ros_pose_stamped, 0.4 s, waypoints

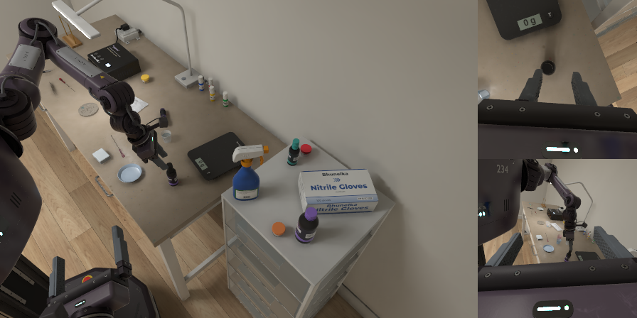R 352 -74 473, -39 92 -7, 86 39 33, 110. L 341 383 160, 35 9 -93, 24 -97 0, 45. Camera 634 -314 1038, -4 63 -77, 100 6 0
right_pose: {position: {x: 0.3524, y: -0.0740, z: 0.4728}, orientation: {x: -0.297, y: -0.668, z: -0.467, w: 0.496}}
right_gripper: {position: 0.1100}
left_pose: {position: {x: 0.3409, y: 0.3833, z: 0.1599}, orientation: {x: -0.976, y: -0.120, z: -0.183, w: 0.021}}
left_gripper: {position: 0.0446}

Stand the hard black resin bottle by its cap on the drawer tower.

right_pose: {position: {x: 0.3529, y: -0.0741, z: 0.4726}, orientation: {x: -0.297, y: -0.668, z: -0.468, w: 0.496}}
left_pose: {position: {x: 0.3279, y: 0.4006, z: 0.1524}, orientation: {x: -0.976, y: -0.120, z: -0.182, w: 0.022}}
